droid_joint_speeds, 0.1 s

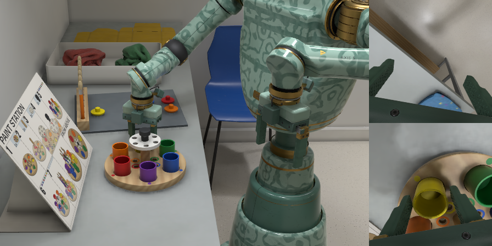R joints 39 25 -48 90 82 -119 47, 460 -172 56, 1 1 -100, -59 81 0, 59. L joints 96 73 -92 113 125 -109 75, 410 370 272, 1 0 -100, 0 100 0, 110. Torso joints 397. Base. Camera 1136 1109 843, -49 -75 -45, -84 54 1

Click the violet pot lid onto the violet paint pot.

[0.10, 0.06, 0.00, 0.16, 0.25, -0.24, 0.23, 0.46, 0.00, 0.00, 0.00, 0.00, 0.00, 0.00, 0.00, 0.00, 0.000, 0.000, 0.000, 0.00]
